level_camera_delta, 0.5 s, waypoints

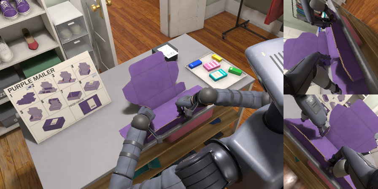R 118 938 730, 0 100 0, -73 0 68, 0, tips 15 37 124, 21 51 126, 4 48 122, -13 47 122, -28 49 110. L -74 949 705, -40 87 30, -60 0 -80, 68, tips 15 12 123, 22 -101 126, 5 -40 64, -9 -35 60, -21 -36 55. Base. Camera 988, -6 73 68, 100 8 0

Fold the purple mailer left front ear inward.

R500501500500500500500t503529486i498475487m500496498r500500500l500500500 L447506466485502480503t500499501i499495498m500500500r499498498l500499499 B500500500
